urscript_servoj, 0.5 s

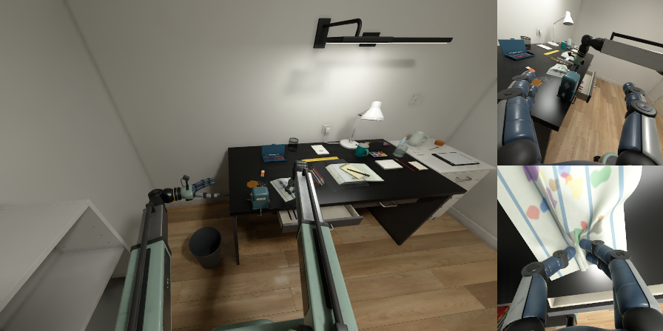R joints 16 86 271 0 -76 78, 754 -371 768, 17 -5 -98, -8 -100 4, 9, tips 0 -15 145, 12 7 147, -12 16 146. L joints 16 83 146 86 -94 7, 641 91 973, 21 -97 -7, -94 -22 25, 126, tips 0 75 145, 12 -74 147, -12 -74 147. Torso joints 549. Camera 47 -10 1535, 80 -9 -60, -11 -99 0
servoj([0.2772, 1.4990, 0.271, -0.0029, -1.3226, 1.3667]) # right
rq_move(236) # right
set_thumb([0.000, -0.015, 0.145]) # right
set_index([0.012, 0.007, 0.147]) # right
set_middle([-0.012, 0.016, 0.146]) # right
servoj([0.2870, 1.4505, 0.146, 1.4925, -1.6332, 0.1275]) # left
rq_move(0) # left
set_thumb([0.000, 0.075, 0.145]) # left
set_index([0.012, -0.074, 0.147]) # left
set_middle([-0.012, -0.074, 0.147]) # left
set_torso([0.549])

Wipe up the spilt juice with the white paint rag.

servoj([0.2766, 1.4959, 0.271, -0.0012, -1.3193, 1.3675]) # right
rq_move(255) # right
set_thumb([0.000, -0.007, 0.145]) # right
set_index([0.012, 0.000, 0.146]) # right
set_middle([-0.012, 0.017, 0.146]) # right
